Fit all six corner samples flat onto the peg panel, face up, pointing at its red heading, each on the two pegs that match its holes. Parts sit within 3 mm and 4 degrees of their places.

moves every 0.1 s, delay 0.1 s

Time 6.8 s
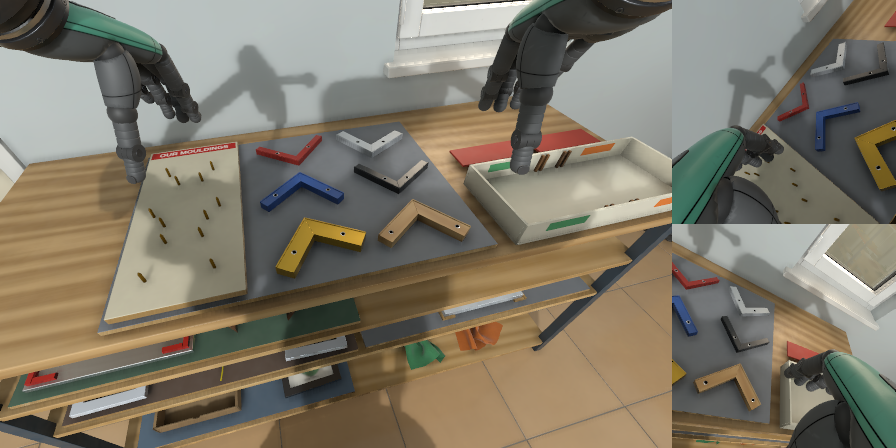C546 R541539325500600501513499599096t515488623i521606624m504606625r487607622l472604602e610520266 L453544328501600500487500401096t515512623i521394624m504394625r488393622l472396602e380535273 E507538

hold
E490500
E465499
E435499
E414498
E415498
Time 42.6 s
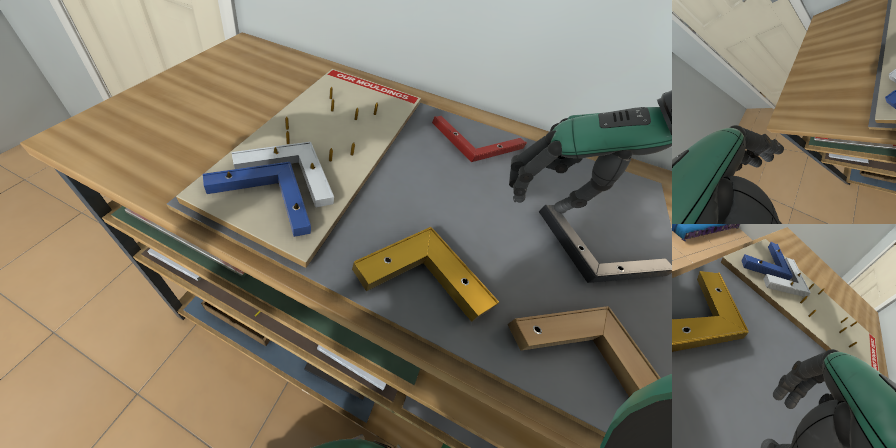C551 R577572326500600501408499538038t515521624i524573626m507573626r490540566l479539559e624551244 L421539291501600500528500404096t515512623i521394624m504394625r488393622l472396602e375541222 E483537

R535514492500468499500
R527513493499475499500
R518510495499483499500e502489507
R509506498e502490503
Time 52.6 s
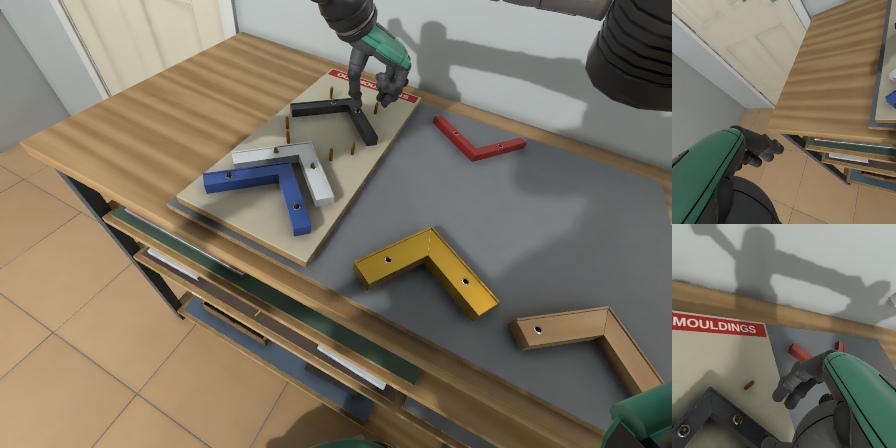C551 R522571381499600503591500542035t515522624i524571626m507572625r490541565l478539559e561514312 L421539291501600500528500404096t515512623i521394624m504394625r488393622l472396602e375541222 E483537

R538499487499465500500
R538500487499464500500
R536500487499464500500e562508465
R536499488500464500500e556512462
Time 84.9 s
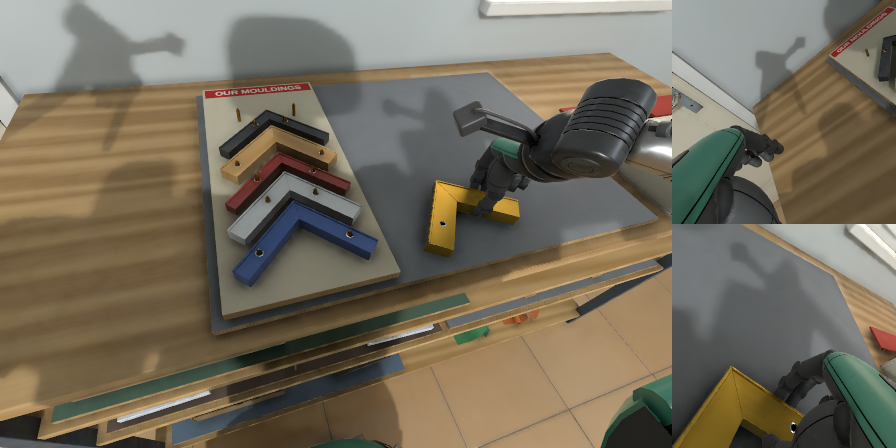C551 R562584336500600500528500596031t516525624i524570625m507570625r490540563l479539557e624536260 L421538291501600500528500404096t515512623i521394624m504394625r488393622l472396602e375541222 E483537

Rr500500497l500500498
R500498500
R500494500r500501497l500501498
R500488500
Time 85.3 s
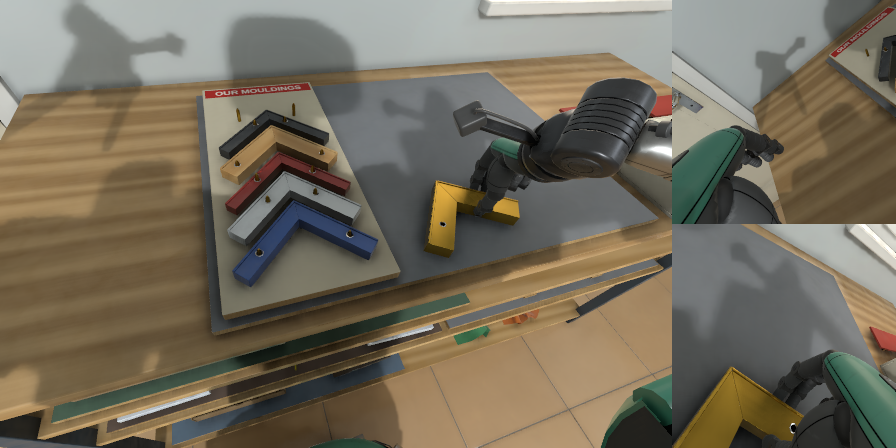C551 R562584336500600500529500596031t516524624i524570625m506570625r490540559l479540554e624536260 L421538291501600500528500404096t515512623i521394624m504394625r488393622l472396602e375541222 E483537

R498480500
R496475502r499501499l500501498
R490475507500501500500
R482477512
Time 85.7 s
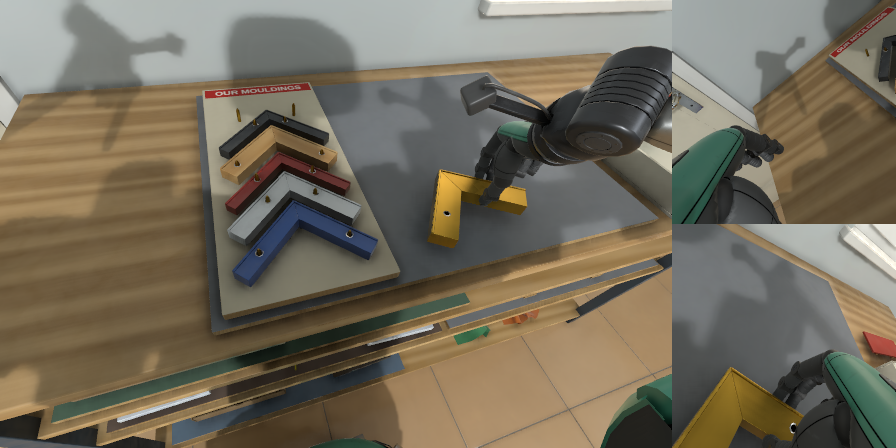C551 R561577337500600500529500596031t516524624i524570625m506570625r490541557l479541552e623535262 L421538291501600500528500404096t515512623i521394624m504394625r488393622l472396602e375541222 E483537

R471481519500502500500r500501499
R461485525500503501500e474464546
R457492528500503501500e467463547
R457497528500503501500e462468544
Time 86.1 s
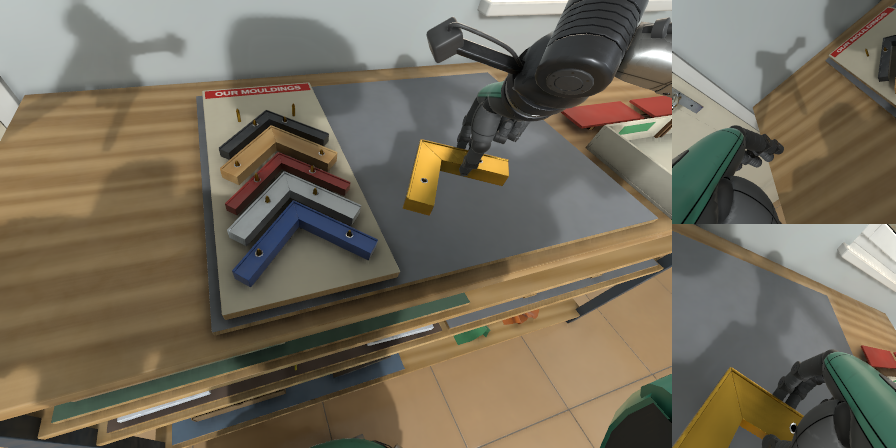C551 R550569344500600500531500595031t516524624i524570625m506570625r490542556l478541551e616525277 L421539291500600500528500404096t515512623i521394624m504394625r488393622l472396602e375541222 E483537

R457501527500504500500e459476541
R456500528500504501500e457481537
R457500528500503501500e456484532
R457499527501503501500e456489528
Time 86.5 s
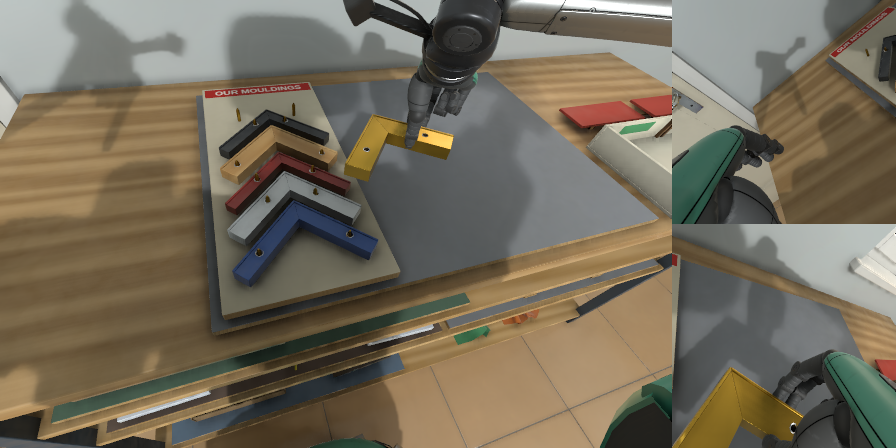C551 R532568356499600499536501593031t516524624i524570625m506570625r490542556l478541551e600513294 L421538291500600500528500404096t515512623i521394624m504394625r488393622l472396602e375541222 E483537

R457500527501503501500e453491525
R457501528501503501500
R457500529501503501500
R457500528500503501500
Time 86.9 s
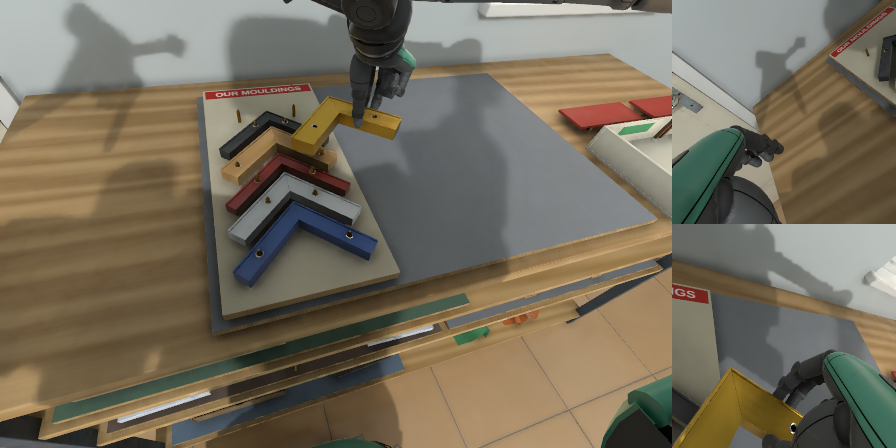C551 R514569368498600500541501591031t516524624i524570625m506570625r490542556l478541551e580510306 L421539291500600500528500404096t515512623i521394624m504394625r488393622l472396602e375541222 E483537

R457499528500503501500
R458500528501503501500
R460502527501503501500
R463505525501503500500e446512501
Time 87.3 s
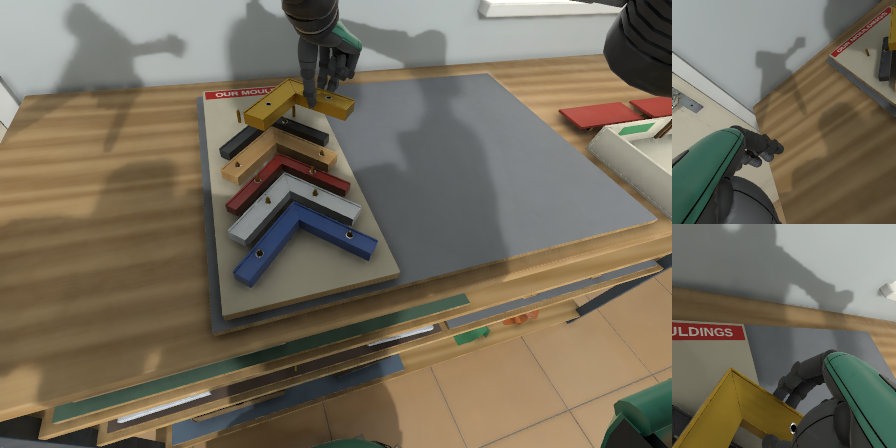C551 R496569380497600499545502589031t516524624i524570625m506570625r490542556l478541551e558512312 L421539291500600500528500404096t515512623i521394624m504394625r488393622l472396602e375541222 E483537

R471507519501502500500e456511498
R481507513
R492504507
hold
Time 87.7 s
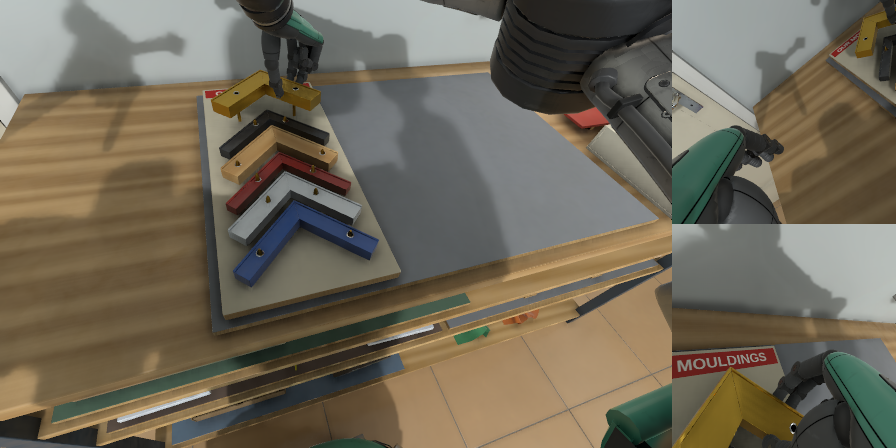C551 R483571388497600499547502588031t516524624i524570625m506570625r490542556l478541551e539517311 L421538291501600500528500404096t515512623i521394624m504394625r488393622l472396602e375541222 E483537

hold
hold
R502501501501501500500
R502503501
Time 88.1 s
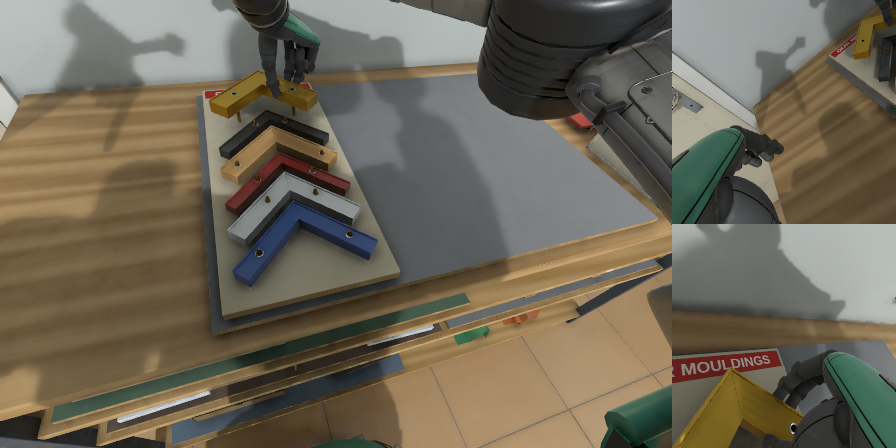C551 R482572388497600500547501588031t516524624i524570625m506570625r490542556l478541551e538518311 L421538291501600500528500404096t515512623i521394624m504394625r488393622l472396602e375541222 E483537

R502505500
R501505500
R500506500
R500506500
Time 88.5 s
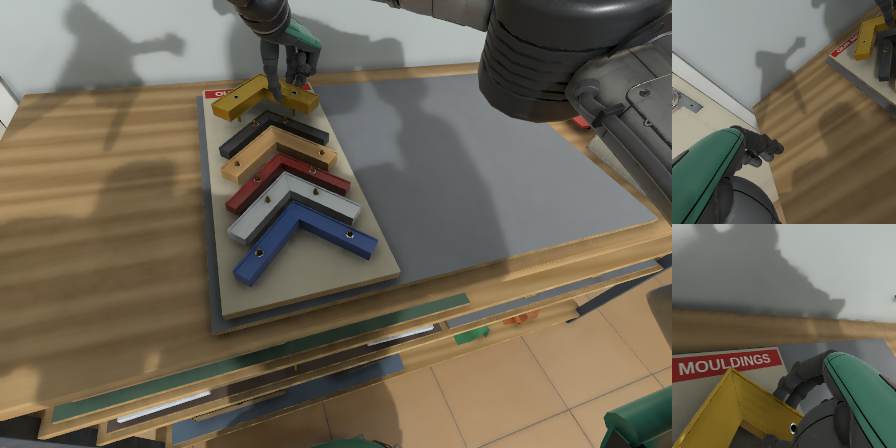C551 R483573389497600501548501588031t516524624i524570625m506570625r490542556l478541551e538518312 L421538291501600500528500404096t515512623i521394624m504394625r488393622l472396602e375541222 E483537

R500504499
hold
hold
hold
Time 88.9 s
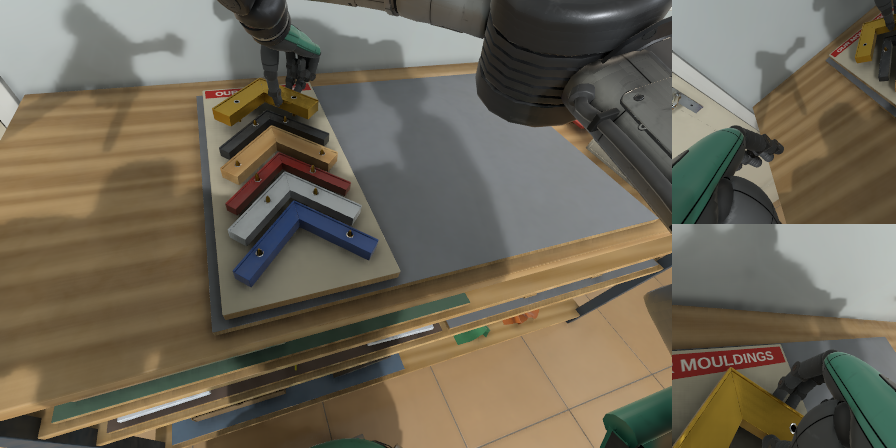C551 R483575388497600501548501588031t515524624i524570625m506570625r490542556l478541551e538519312 L421538291501600500528500404096t515512623i521394624m504394625r488393622l472396602e375541222 E483537

R501504500
R501509500
R500511500
R500509500t501517496i499492499m500492498
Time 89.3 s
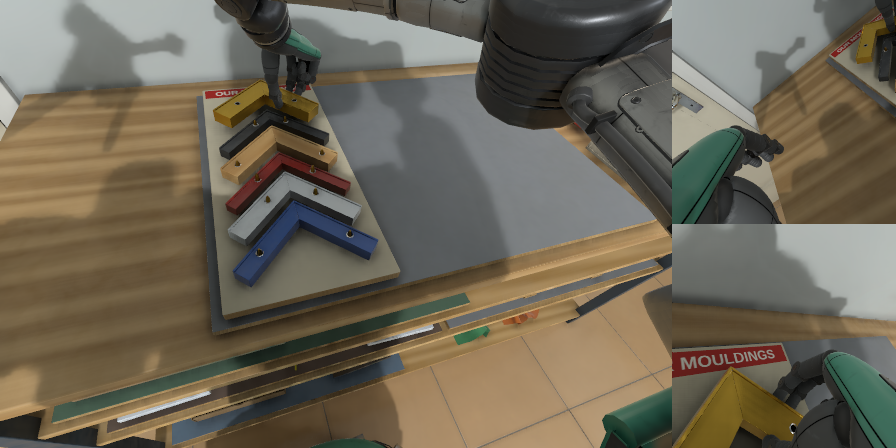C551 R483577389497600501548501588031t515524624i524570625m506570625r490542556l478541551e539520312 L421538291501600500528500404096t515512623i521394624m504394625r488393622l472396602e375541222 E483537

Rt500506499i500497499m500497499
Rt500499500i500501500m500501500
Rt500499500
Rt500499500i500502500m500502500
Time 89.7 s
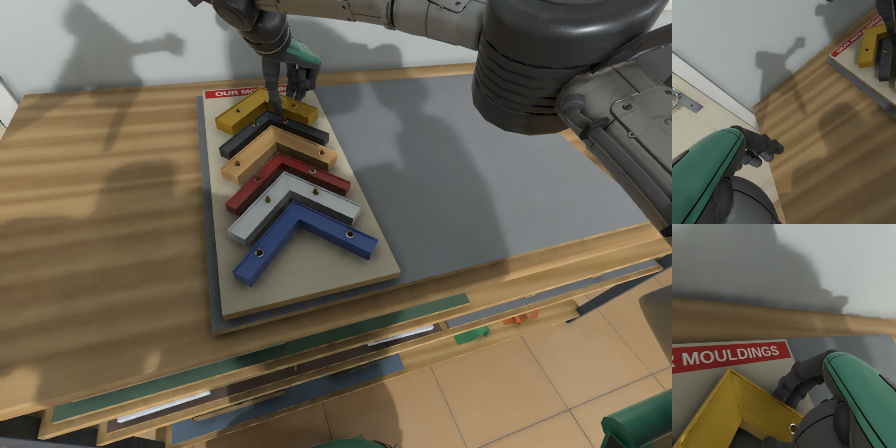C551 R483580389497600501548501588035t515522624i524571625m506571625r490542556l478541551e538521312 L421538291501600500528500404096t515512623i521394624m504394625r488393622l472396602e375541222 E483537

Rt500499500
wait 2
R500492500
R500483500t500498500i500502500m500503500
R501473499t500492500i500508500m500508500r500498503l501498502
R501468497t500487500i500513500m500513500r500498506l501498505e503484497
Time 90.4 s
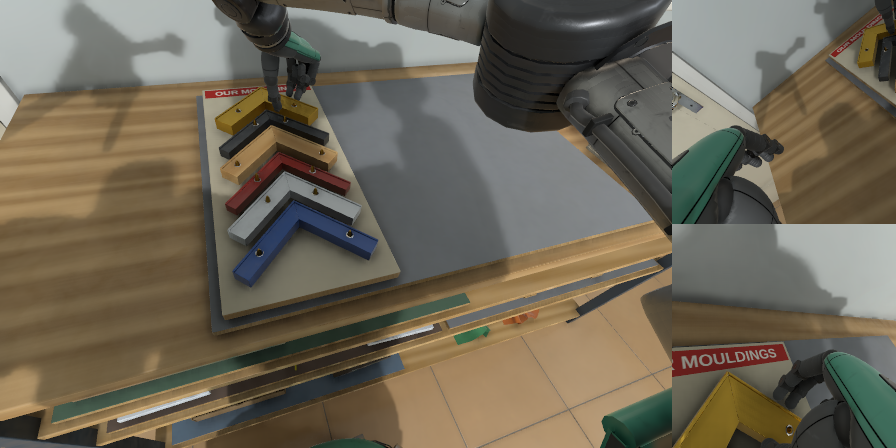C551 R483576389497600501548501588037t515521624i524573625m506573625r490542556l478541551e538520312 L421538291501600500528500404096t515512623i521394624m504394625r488393622l472396602e375541222 E483537

R502462492t500483500i500517500m500516500r500498506l500499504e506478496
R504459486t500482500i499517500m500517500r500500503l500499503
R507460477t500483500i499514501m500518500r500500502l500500502
R509464471t500485499i500514499m500515500r500500502
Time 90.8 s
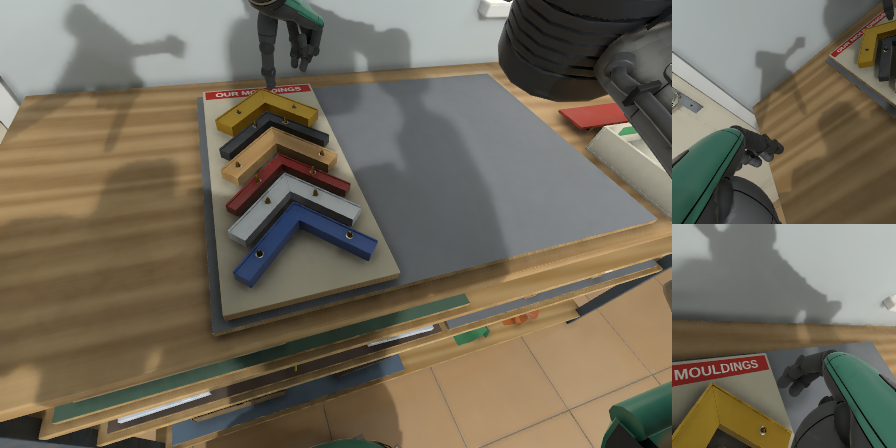C551 R484562386497600501548501588074t515502625i524592626m506592626r490540562l478539555e541512311 L421539291501600500528500404096t515512623i521394624m504394625r488393622l472396602e375541222 E483537

R510471470r500500502l500500502
R509478471t500496499r500500502e522482494
R507488477r500500502l500500502
R505496484l501500502
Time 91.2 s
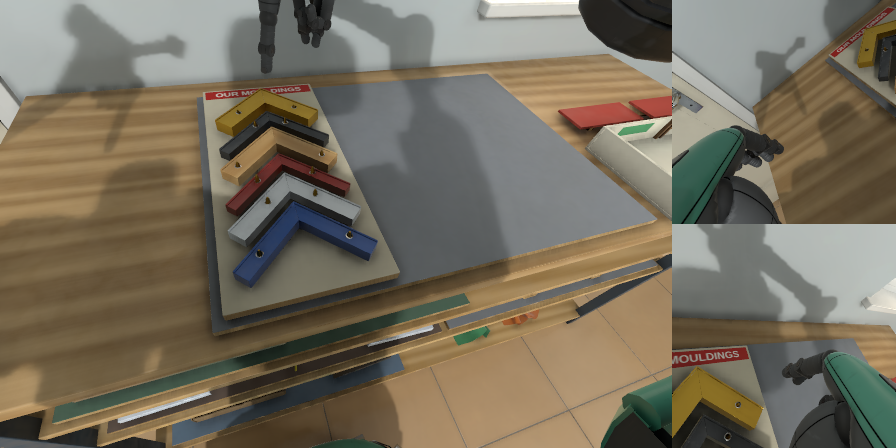C551 R487550374497600501548500588096t515488623i524605625m506606626r490540564l478539558e551504309 L421539291501600500528500404096t515512623i521394624m504394625r488393622l472396602e375541222 E483537

Rr500500501
R501500498
hold
hold
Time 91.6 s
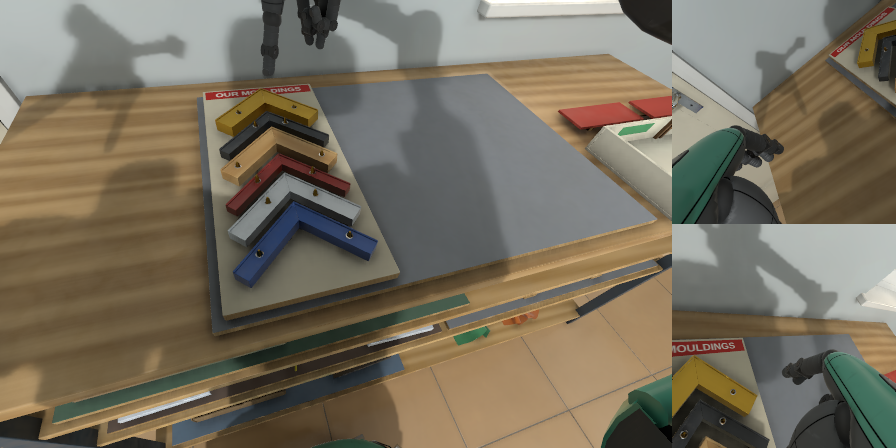C551 R488549370497600501548501588096t515488623i524605625m506606626r490540566l479539560e554503308 L421539291501600500528500404096t515512623i521394624m504394625r488393622l472396602e375541222 E483537

hold
hold
hold
hold
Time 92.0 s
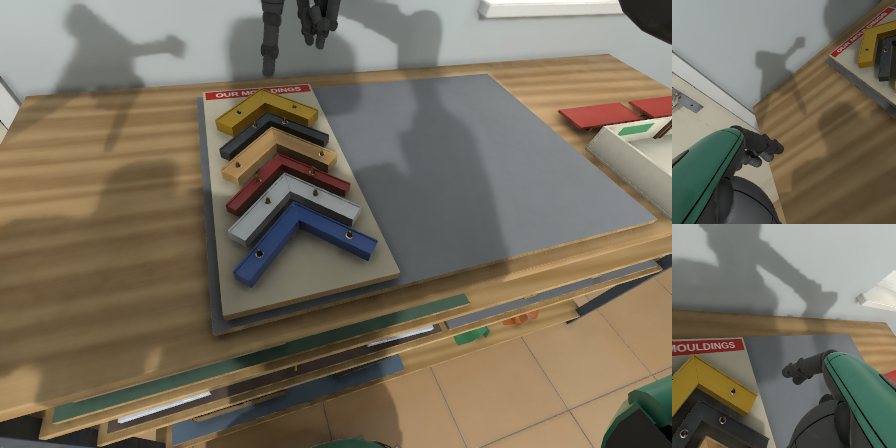C551 R488549370497600501548501588096t515488623i524605625m506606626r490540566l479539560e554503308 L421539291501600500528500404096t515512623i521394624m504394625r488393622l472396602e375541222 E483537

hold
hold
hold
hold
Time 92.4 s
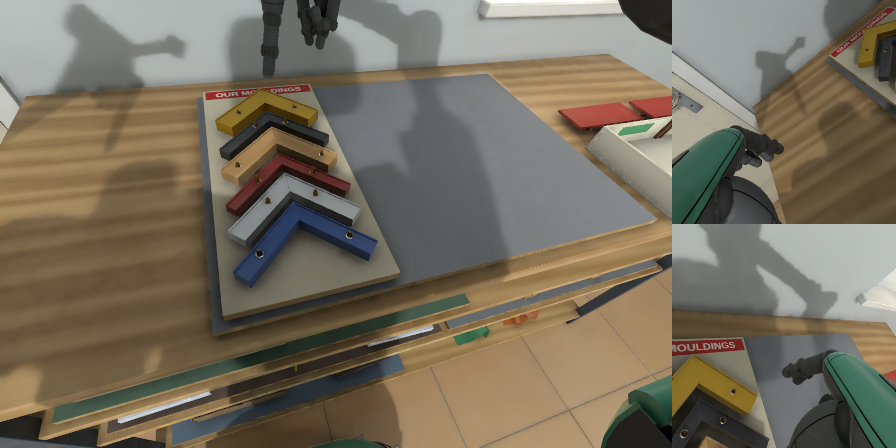C551 R488549370497600501548501588096t515488623i524605625m506606626r490540566l479539560e554503308 L421539291501600500528500404096t515512623i521394624m504394625r488393622l472396602e375541222 E483537

done
